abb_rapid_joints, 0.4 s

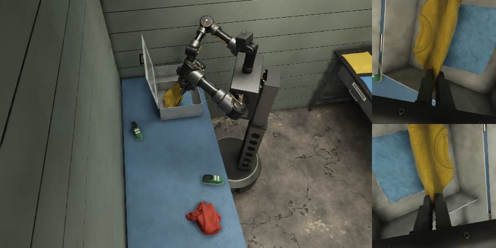R joints 108 30 -120 117 -50 -15 59, 542 -159 195, 35 21 -91, 84 36 41, 7. L joints 111 -17 -118 100 -70 -4 138, 489 -40 195, 40 11 -91, -84 -36 -41, 7. Torso joints 744. Base. Camera 99 1398 1772, 15 -58 -80, -97 -25 0
T_ROB_R: MoveAbsJ [107.5,29.8,-120.3,116.8,-49.6,-14.9,58.7], vmax, fine, tool0;
T_ROB_R: g_MoveTo 6.7;
T_ROB_L: MoveAbsJ [110.9,-17.1,-117.5,99.5,-69.8,-4.0,137.6], vmax, fine, tool0;
T_ROB_L: g_MoveTo 6.9;
Set_torso [744.2];
Set_base [0.0,0.0,0.0];

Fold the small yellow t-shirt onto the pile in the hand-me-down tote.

T_ROB_R: MoveAbsJ [105.1,30.8,-121.3,118.9,-49.5,-17.2,58.9], vmax, fine, tool0;
T_ROB_R: g_MoveTo 6.6;
T_ROB_L: MoveAbsJ [107.9,-18.4,-117.9,99.9,-69.4,-5.4,139.7], vmax, fine, tool0;
T_ROB_L: g_MoveTo 6.1;
